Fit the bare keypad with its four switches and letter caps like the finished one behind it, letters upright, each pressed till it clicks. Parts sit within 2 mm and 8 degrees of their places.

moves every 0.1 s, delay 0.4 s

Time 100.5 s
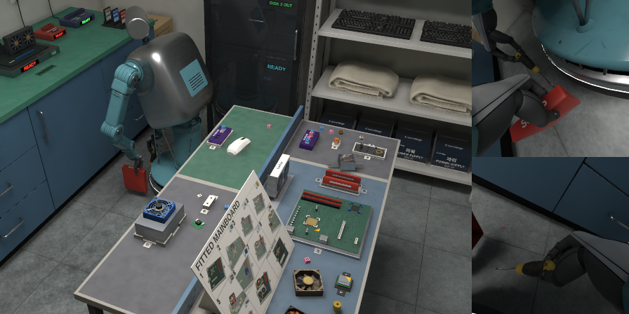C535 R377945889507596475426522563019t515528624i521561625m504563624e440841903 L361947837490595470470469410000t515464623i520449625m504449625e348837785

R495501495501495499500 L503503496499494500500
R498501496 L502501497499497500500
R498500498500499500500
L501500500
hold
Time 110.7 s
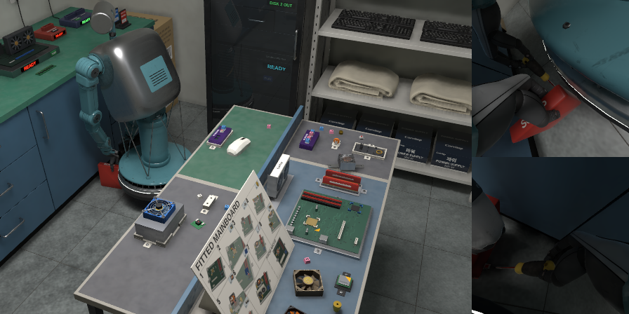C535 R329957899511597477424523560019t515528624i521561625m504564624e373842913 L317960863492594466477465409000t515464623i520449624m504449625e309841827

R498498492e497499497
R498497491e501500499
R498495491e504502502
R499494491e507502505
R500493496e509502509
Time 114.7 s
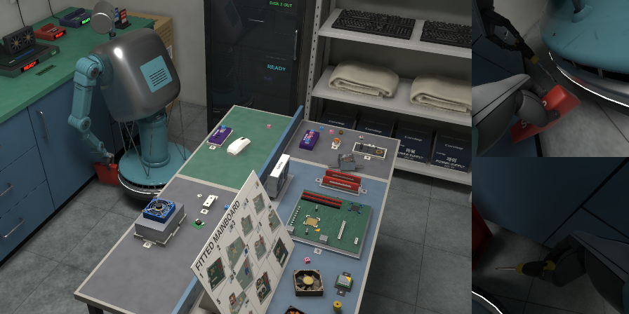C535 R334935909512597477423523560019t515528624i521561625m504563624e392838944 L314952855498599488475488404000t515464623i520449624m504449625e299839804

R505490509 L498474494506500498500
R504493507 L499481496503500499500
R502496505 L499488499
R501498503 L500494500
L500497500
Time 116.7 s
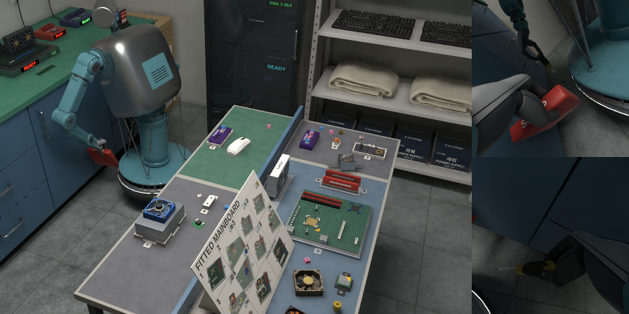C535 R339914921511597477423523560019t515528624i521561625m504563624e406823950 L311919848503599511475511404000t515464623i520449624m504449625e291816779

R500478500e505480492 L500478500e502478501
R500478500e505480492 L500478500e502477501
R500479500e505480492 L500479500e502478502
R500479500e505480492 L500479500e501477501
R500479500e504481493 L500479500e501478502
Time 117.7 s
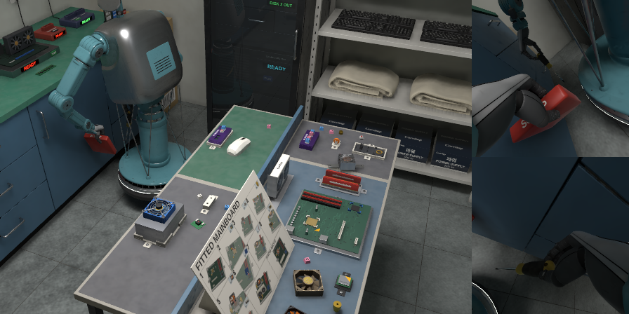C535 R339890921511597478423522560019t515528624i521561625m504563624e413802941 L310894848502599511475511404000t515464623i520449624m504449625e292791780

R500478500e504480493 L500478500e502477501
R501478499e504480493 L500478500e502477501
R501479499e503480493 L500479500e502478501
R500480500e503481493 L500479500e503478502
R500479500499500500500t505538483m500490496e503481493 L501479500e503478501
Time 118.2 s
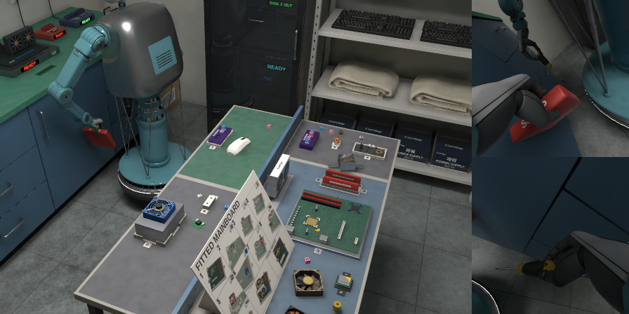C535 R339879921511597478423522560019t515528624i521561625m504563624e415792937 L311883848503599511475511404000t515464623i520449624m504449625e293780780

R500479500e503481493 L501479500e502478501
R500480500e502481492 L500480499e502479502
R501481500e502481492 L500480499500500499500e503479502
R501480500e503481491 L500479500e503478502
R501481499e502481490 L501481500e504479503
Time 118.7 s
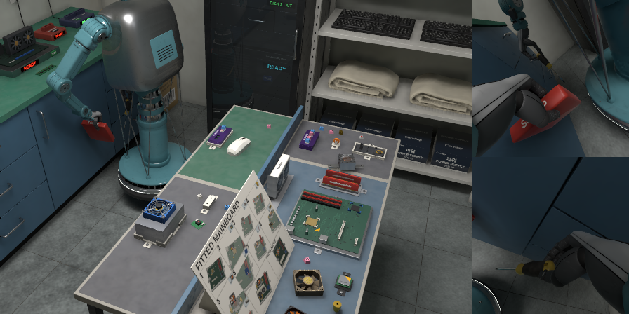C535 R340869921511597478423522560019t515528624i521561625m504563624e416782934 L311873848503599511475511404000t515464623i520449624m504449625e295768781

R500484499e500482489 L501484500e505481505
R500488500e500486489 L501489499e505486504
R501493500500500499500e501493490 L500493500e503492502
Re501499493 L501497500
hold
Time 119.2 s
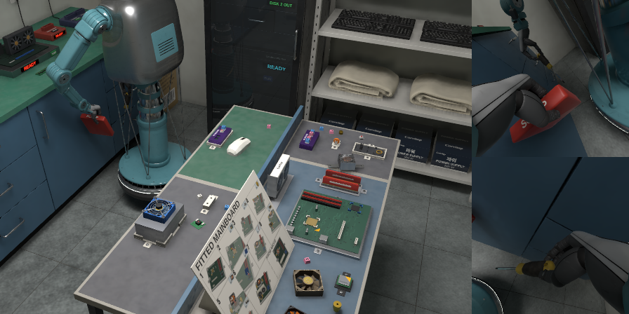C535 R340858921511597477423523560019t515528624i521561625m503563624e418771929 L311862848503599511475511404000t515464623i520449624m504449625e296756783

hold
hold
hold
B500500502
B499501508
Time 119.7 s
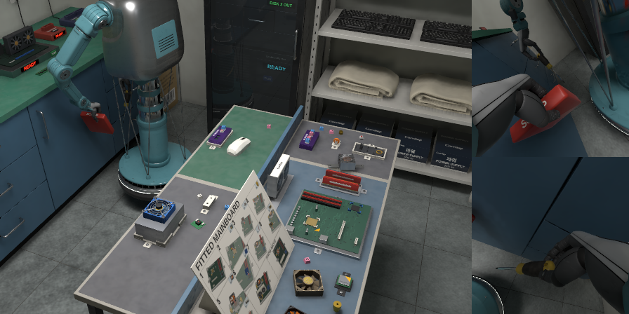C535 R340854920512597477423523560019t515528624i521561625m503563624e418768925 L311858848504599510475511404000t515464623i520449624m504449625e298752784

B497502516
B495503523
B494504531
B493505538
B491506545
B490507551
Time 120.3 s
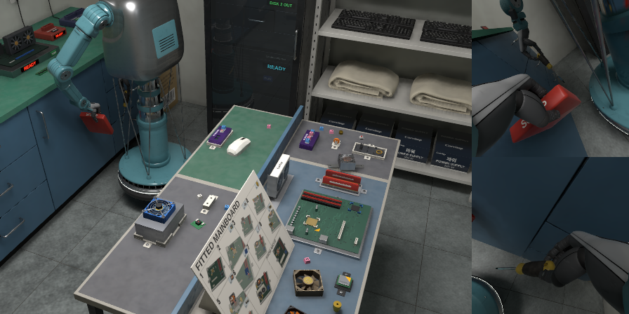C535 R339854919512597478422523559019t515528624i521561625m503563624e416768925 L311858847503599510476511403000t515464623i520449624m504449625e299752781

B489508557
B488508562
Lt501477491m500507496 B487508567
B486509571
B486510575
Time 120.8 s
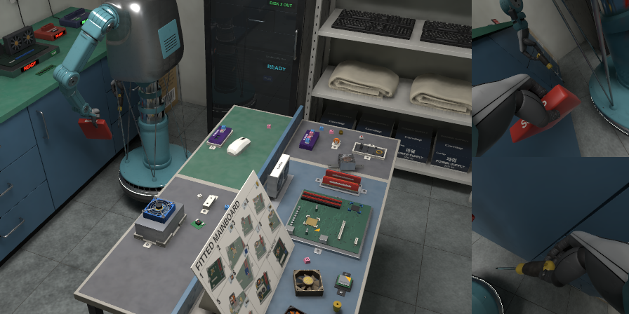C535 R331854907515597480415523547019t515528624i521561625m503563624e406768923 L314858831502599511490511401000t515464623i520449624m504449625e313752763

B485510578
B485510580
B484510581
B484510582
B484510582
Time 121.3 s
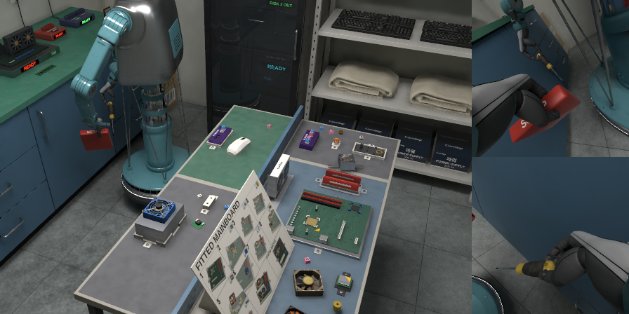C535 R321854880520597485405523521019t515528624i521561625m503563624e390768917 L326858802499599511519511402000t515464623i520449624m504449625e341752738

B484510580
B485510579
B485509577
R500500500499500500500 B486509574
B487509569
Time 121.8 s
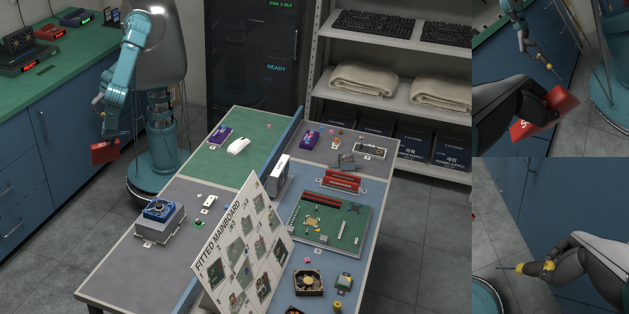C535 R319854849524597492403523491019t515528624i521561625m503563624e373768905 L348858776495599510548511413000t515464623i520449624m504449625e382752720

B488509565
B488508561
B489507555
B490506549
B492505542
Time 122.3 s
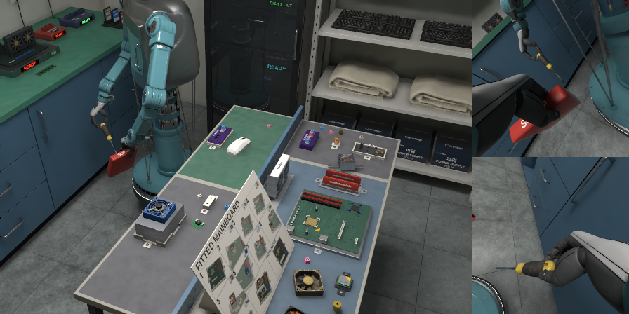C535 R325854822525597498409523466019t515528624i521561625m503563624e361768890 L372858760493599508569511428000t515464623i520449624m504449625e423752715

B494505535
B495504528
B496503521
B497502513
B499501506
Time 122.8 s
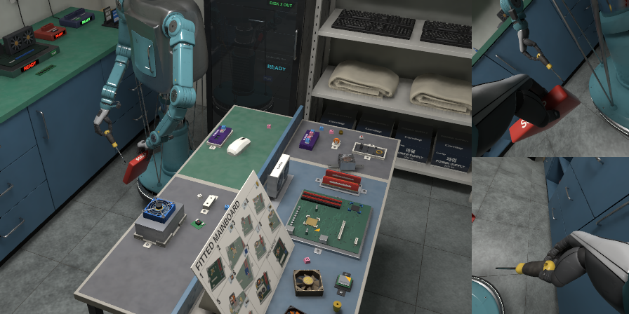C535 R336854802525597504419523446019t515528624i521561625m503563624e356768878 L395858752491599507583511446000t515464623i520449624m504449625e452752719

B501499504
B502497507
B503496512
Rt503538483 B504495518
B505493524
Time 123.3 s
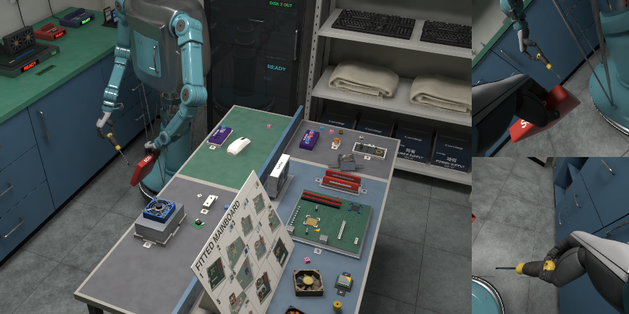C535 R340854796525597505423523440019t515528624i521561625m503563624e355768873 L403858750491599506587511452000t515464623i520449624m504449625e462752721

B507491529
B508489534
B509488539
B510487544
B512486548
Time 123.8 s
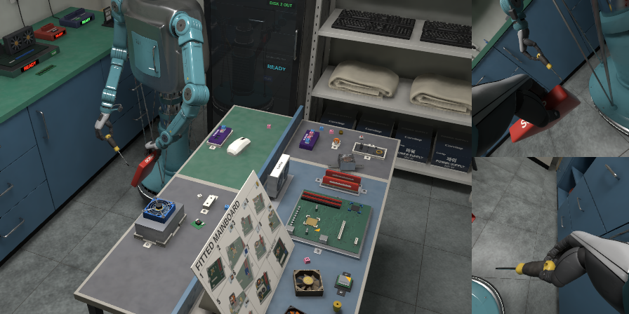C535 R339854792525597507427523436019t514528624i521561625m503563624e349768869 L404858750490599505590511457000t515464623i520449624m504449625e465752724

B513484553
B514483557
B515482561
B516481565
B517480568
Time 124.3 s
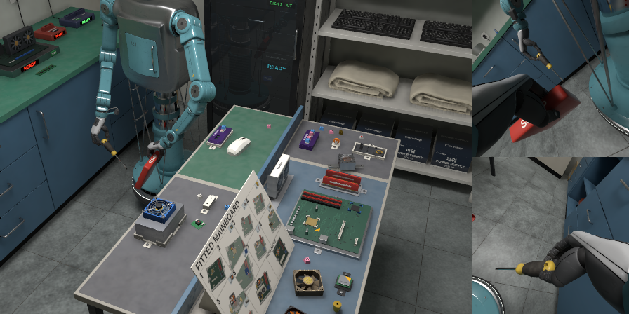C535 R336854780523597510437523425019t514528624i521561625m503563624e335768858 L407858748490599504595511471000t515464623i520449624m504449625e471752732

B517479571
B518479574
B519478577
B520477579
B520476581
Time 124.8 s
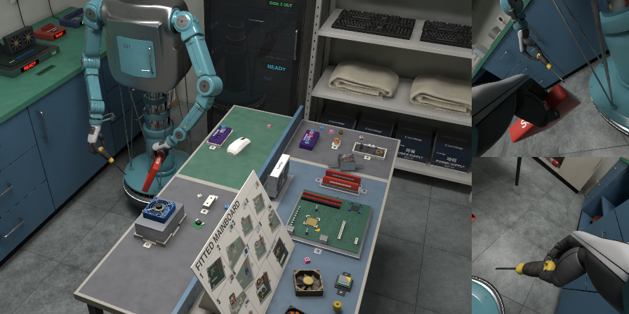C535 R336854760520597516457523413019t514528624i521561625m503563624e316768836 L413858747489599501599511495000t515464623i520449624m504449625e479752747

B520476582
B521476583
B521476584
B521476584
B521476584
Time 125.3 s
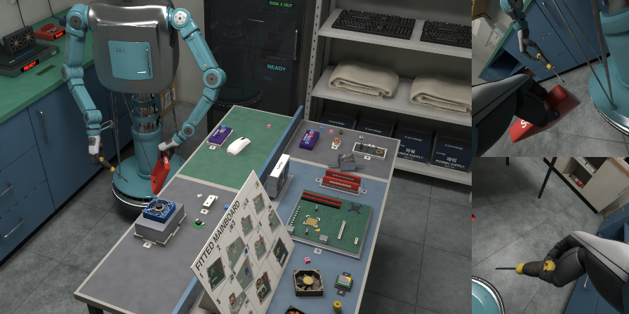C535 R343854738515597521485523404019t514528624i521561625m503563624e302768804 L420858747489599498596511525000t515464623i520449624m504449625e483752767

B521475584
B521475584
L500500500 B520476583
B520477581
B520477579
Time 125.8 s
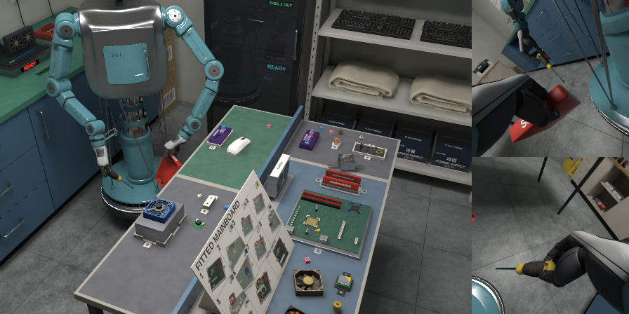C535 R358854716507597524516523404019t514528624i521561625m503563624e297768766 L428858750490599495583511554000t515464623i520449624m504449625e481752789

B519477577
B518478575
B518479573
B517480570
B516481566
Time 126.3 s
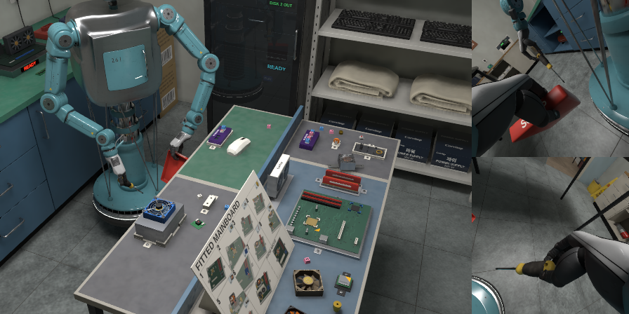C535 R378854701499597525545523414019t514528624i521561625m503563624e305768729 L434858755492599492562511577000t515464623i520449624m504449625e472752808

B515482562
B514483558
B513484554
B512485550
B511486546
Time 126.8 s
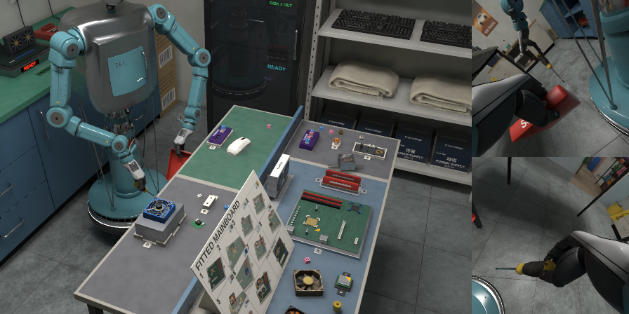C535 R398854693492597524567523430019t514528624i521561625m503563624e320768701 L437858761495599490539511591000t515464623i520449624m504449625e460752823

B510487541
B508489536
B507491530
B506493525
B505494520
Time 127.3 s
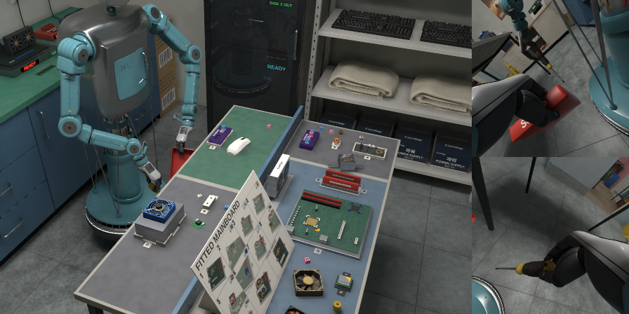C535 R414854692487597522580523445019t514528624i521561625m503563624e337768683 L439858766497599489519511597000t515464623i520449624m504449625e449752831

B503495515
B502497509
B501499504
Rt505538483m502489496
hold
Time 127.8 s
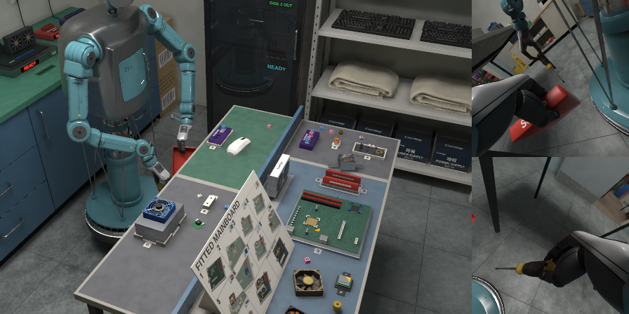C535 R423854692485597521586523454019t514528624i521561625m503563624e347768675 L439858768498599489508511599000t515464623i520449624m504449625e442752834

hold
R500494497501500499500 L503493502500498500500
R501486492503500498500 L506485504500496500500
R502473484506500496500 L512471508500493500500
R503463478509500494500 L516460511500491500500
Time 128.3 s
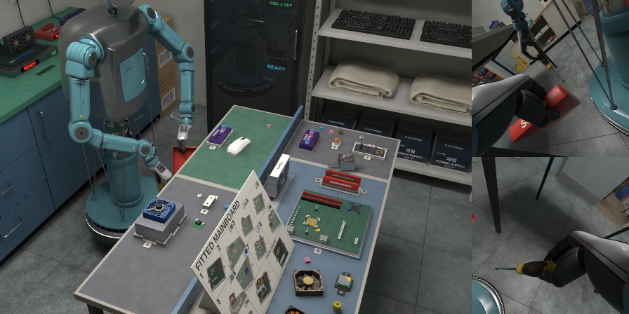C535 R425854692485597520587523455019t514528624i521561625m504563624e349768673 L439858769499599489507511599000t515464623i520449624m504449625e441752834

R503457475510500492500 L520453513500489499500
R503454474511500492500 L520451513500488499500
R503454474511500492500 L520450513499488500500
R504455474511500492500 L519450513499490500500
R505454476511500492500e493465462 L517451514500492500500
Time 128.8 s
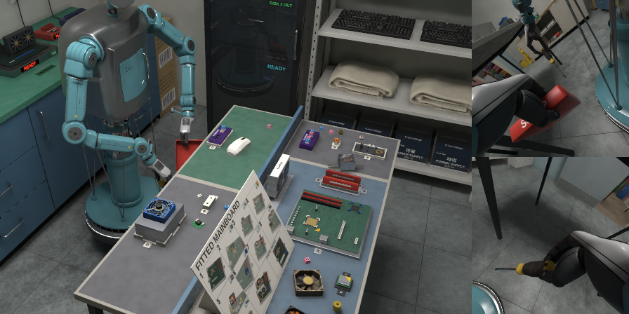C535 R426843686490596528588522457019t514528624i521561625m504564624e344764664 L444847772499599489497511599000t515464623i520449624m504449625e442745845

R506453477512501492500e495462463 L516450514500494500500
R507452481513501491500 L514449515
R508453484514500490500 L512450516
R509454487515500489500 L511451516
R510456489514500490500 L511453515
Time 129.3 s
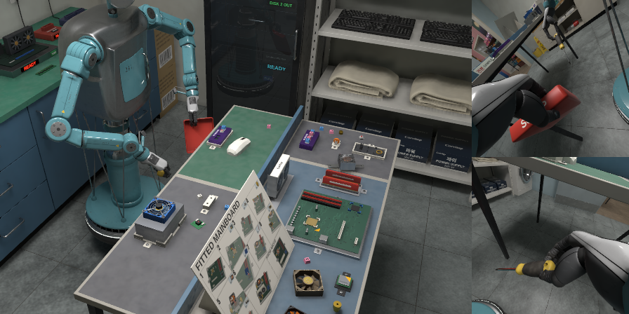C535 R428819673504589546591516461019t514528624i521561625m504564624e337748644 L454820779502599490478511597000t515464623i520449624m504449625e439729862

R509458489513501491500e501471485 L510456514
R509460490513501491500e493489497 L510458513
R511461491513500491500t506538483m500489495e489506506 L510457512
R516459492513500491500e493514509 L510453511500501500500
R524460494512500491500e504517507 L511449509500503500500
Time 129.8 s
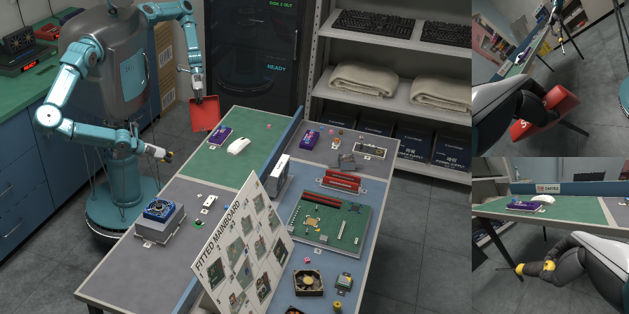C535 R433793666519573566593509464019t514528624i521561625m504564624e337727629 L461794788502599490476511596000t515464623i520449624m504449625e437706871

R535466498509500493500e520517503 L512447504500507500500
R544475501506500496500e534517500 L512447499501510501500
R549482504e542516500 L513448493501512501500
R548487505 L516450487501513501500
R540490505 L523455481501514500500
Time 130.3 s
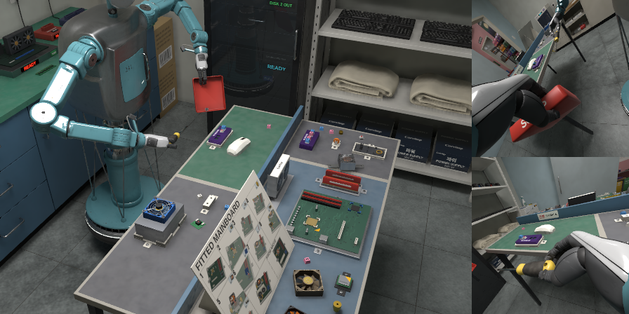C535 R442771662529553580593502464019t515528624i521561625m504563624e335728630 L466769794502599490477511597000t515464623i520449624m504449625e425697878

R530493503 L526462478501514500500
R520496502 L525472478501512500500
R512497501 L520481482501508500500
R506498501 L514489488500505500500
L509493493500503499500
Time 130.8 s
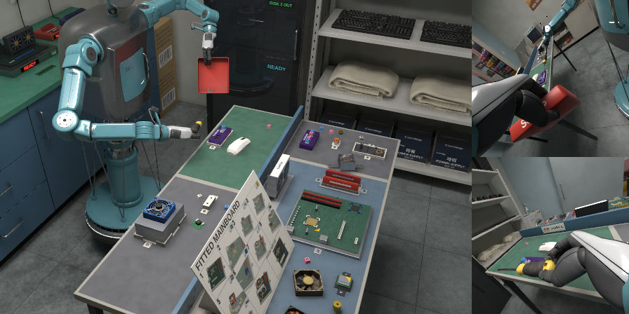C535 R465761664531547583594501465019t515528624i521561625m504563624e355736630 L474742790500600491500509600000t515464623i520449624m504449625e434696874

R500500500 L504497497
hold
L500500500
hold
hold
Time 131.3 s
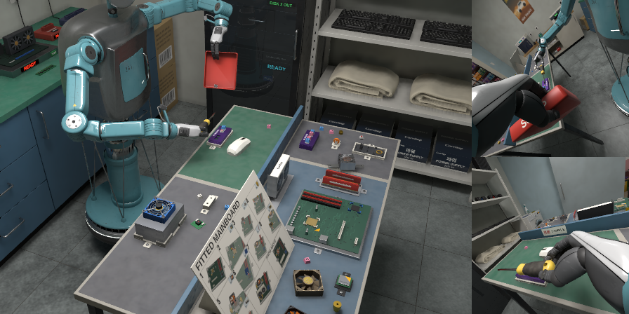C535 R472760664531548582593501464019t515528624i521561625m504563624e362737631 L484733781498600493514508599000t515464623i520449624m504449625e448695864

L500500500 B503500500
B512499498
B527497495
B541495493
B551494491
B555493490
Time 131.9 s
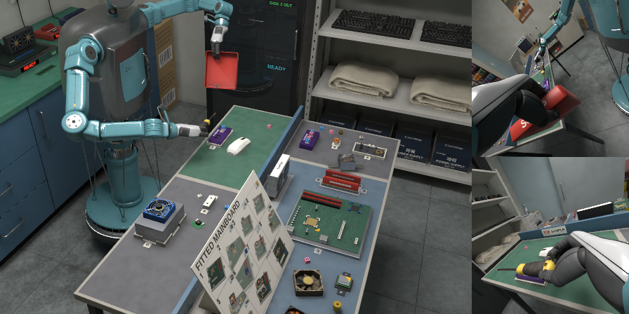C535 R472760664531548582593500464019t515528624i521561625m504563624e362737631 L485732781499600493515507599000t515464623i520449624m504449625e449695864

B553493490
Lt503477490i500508497 B546494492
B534496494
B519498497
hold
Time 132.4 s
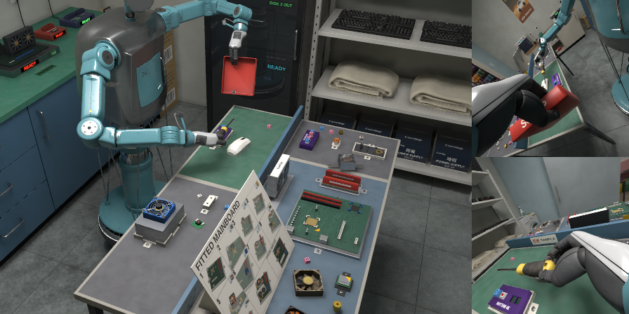C535 R492760649534548581592500461019t515528624i521561625m504563624e378737621 L508733765498600493518507598000t515464623i520449624m504449625e472695851

hold
hold
hold
hold
hold
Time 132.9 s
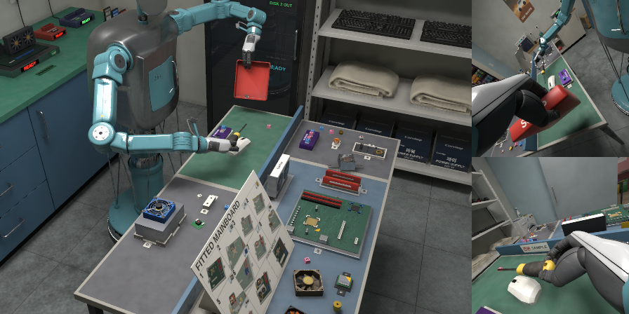C535 R502760641535548581592500460019t515528624i521561625m504563624e390737613 L520733757498600493519507598000t515464623i521449625m504449625e488695841

hold
R505501501
R512503503t504538483m500490497
R522506506501501500500
R531508508502501499500
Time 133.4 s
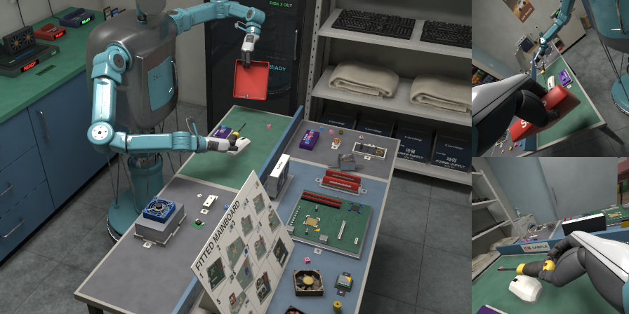C535 R501760641535548581592500460019t515528624i521561625m504563624e390737614 L519732757498600493519507598000t515464623i521449625m504449625e488695842

R536509510502501499500
R537511510
R535516509501501499500
R531521508
R522526507501501500500
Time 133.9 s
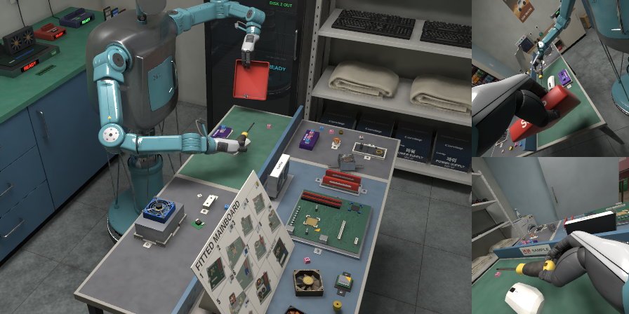C535 R512763644536546581591501459019t515528624i521561625m503563624e398741617 L519732757498600493519507598000t515464623i521449625m504449625e488695842

R513527505
R506524504
R503518502
R502512501
R501507500
